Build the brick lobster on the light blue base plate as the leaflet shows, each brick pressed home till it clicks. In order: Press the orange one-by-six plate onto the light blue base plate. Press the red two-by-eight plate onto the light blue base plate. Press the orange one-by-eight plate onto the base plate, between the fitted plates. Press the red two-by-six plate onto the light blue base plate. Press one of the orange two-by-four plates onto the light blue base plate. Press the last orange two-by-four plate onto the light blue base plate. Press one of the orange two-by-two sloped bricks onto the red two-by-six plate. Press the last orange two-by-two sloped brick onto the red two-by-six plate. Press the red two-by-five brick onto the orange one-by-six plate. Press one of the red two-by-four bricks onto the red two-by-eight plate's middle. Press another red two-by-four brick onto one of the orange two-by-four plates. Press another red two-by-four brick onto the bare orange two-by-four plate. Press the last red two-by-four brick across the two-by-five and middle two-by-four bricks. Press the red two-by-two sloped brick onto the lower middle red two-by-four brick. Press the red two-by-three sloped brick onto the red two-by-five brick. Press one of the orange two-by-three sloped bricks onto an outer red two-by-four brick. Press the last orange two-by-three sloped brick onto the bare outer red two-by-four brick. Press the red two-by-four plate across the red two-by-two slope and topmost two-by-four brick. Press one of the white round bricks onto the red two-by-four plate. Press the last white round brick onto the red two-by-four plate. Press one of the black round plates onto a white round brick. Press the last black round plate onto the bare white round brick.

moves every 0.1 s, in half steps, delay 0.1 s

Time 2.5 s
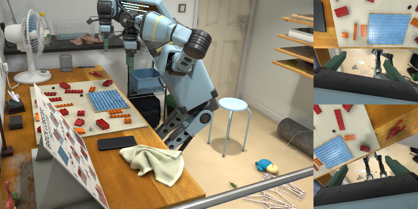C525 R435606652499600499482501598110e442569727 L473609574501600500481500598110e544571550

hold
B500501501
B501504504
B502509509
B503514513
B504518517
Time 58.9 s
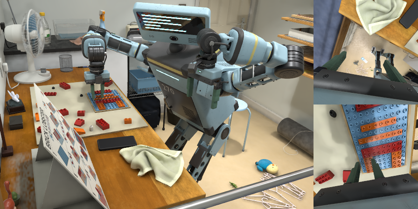C525 R434648579500600498592501538033e420591656 L543609489501600500439500579110e618571499

hold
hold
R500500500
hold
B501503503
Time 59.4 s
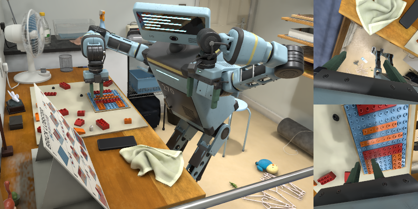C525 R433648580500600498592501538033e420591657 L543609489501600500439500579110e618571499

B503509507
B506516512
B508522517
B509527521
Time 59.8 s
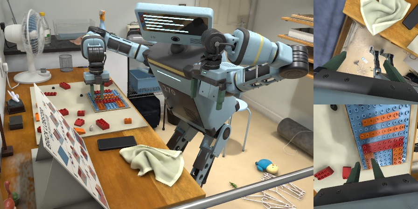C525 R436648573500600498591501541033e421591651 L548609484501600500437501578110e621571497

B510531524
B511533526
B512534527
B512535526
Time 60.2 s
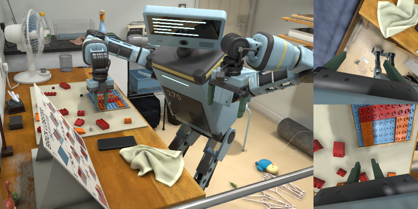C525 R444648551500600498588501548033e423591629 L563609470501600500432500573110e634571489

B511534525
B510531524
B509526521
B507521517
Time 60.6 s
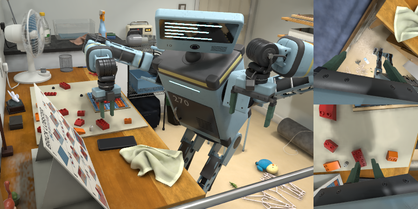C525 R455648528500600498584501554033e428591604 L579609457500600500426500568110e649571481

B505516513
B504510508
hold
hold
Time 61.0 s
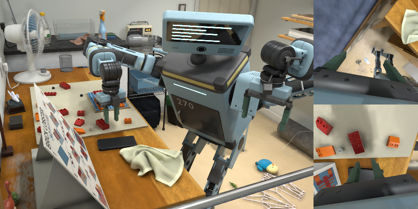C525 R460648519500600498582501557033e431591591 L586609452500600500424500565110e657571478

hold
hold
hold
hold
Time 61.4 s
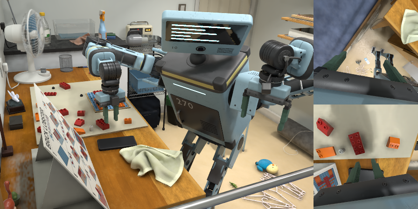C525 R459648520500600498582501557033e431591592 L586609453501600500424500565110e657571478

hold
R501498504500502500510
R512488516500508500500
R525478531500518500500
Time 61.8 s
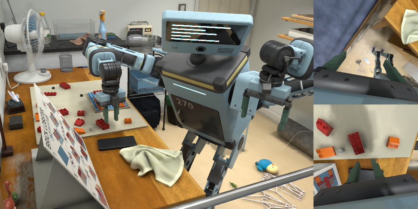C525 R460647520500600498583501556041e431591592 L586609452501600500424500565110e657571478

R534480547500526500500
R542490556500532500500
R545502561502534499500e502486534
R543510558502534499500
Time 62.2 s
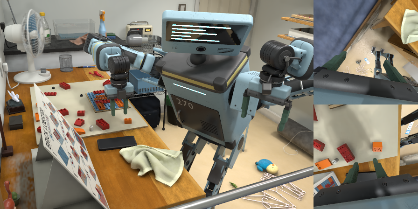C525 R468644531500600498593501538043e431589598 L586609453501600500424500565110e657571478

R534518547503526500500
R525524531502518499500
R512524516500510500500
R504522505
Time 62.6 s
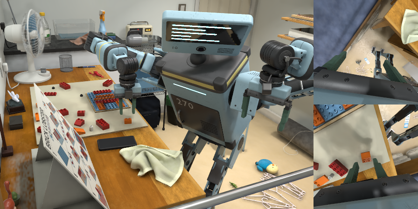C525 R474648539500600499598500521043e431588603 L586609452501600500424500565110e657571478

hold
R500504500
hold
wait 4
R498508501
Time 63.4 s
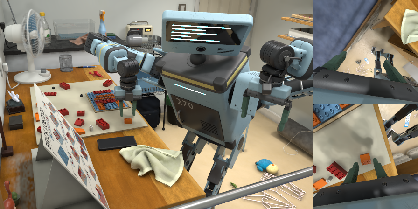C525 R475651540500600499598501520043e430589602 L586609452501600500424500565110e657571478

R500518503
R500530503
R500532503
R500522500
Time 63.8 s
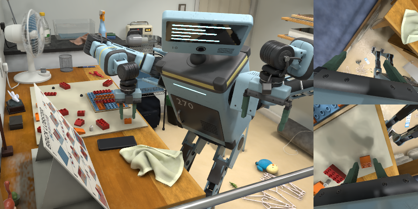C525 R474655540500600499598501520043e429591602 L586609452501600500424500565110e657571478

R500512500
hold
R500500500
R500498500502500499460
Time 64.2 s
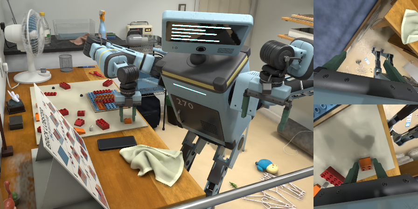C525 R474658540500600499598501520043e429592602 L586609452501600500424500565110e657571478

R500500500500500500460
R500500500500500500464
hold
hold
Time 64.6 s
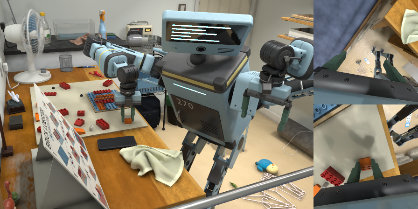C525 R474657540500600499598500520030e429592602 L586609452501600500424500565110e657571478

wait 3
R491480505e502488516
R478460514500498500500
R453458531500496500500
R433468548500496500500
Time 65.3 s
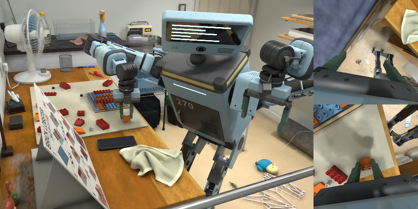C525 R472653541500600499598500521030e429591605 L586609452501600500424500565110e657571478

R423476561500494500500
R421482567500494500500e510534604
R424486572501494502500e517536599
R431490574501494502500e519550592
